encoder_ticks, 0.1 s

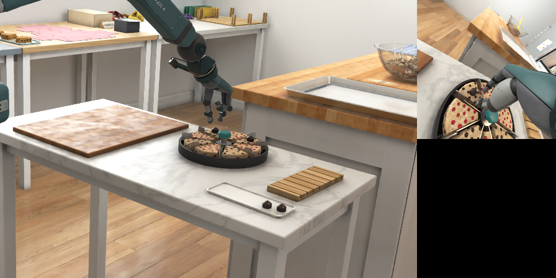R joints 31 60 69 12 3, 693 -362 86, 4 2 -100, 83 -56 2, 9, tips 15 30 124, 15 64 126, 7 44 75. Torso joints 670. Base. Camera -882 -834 534, 91 28 -30, 32 -94 8
2402,2733,2838,2187,2086,9,15,30,124,15,64,126,7,44,75,670,0,0,2048

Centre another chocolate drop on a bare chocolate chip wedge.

2388,2691,2925,2134,1928,7,15,31,124,15,61,125,7,44,74,670,0,0,2048
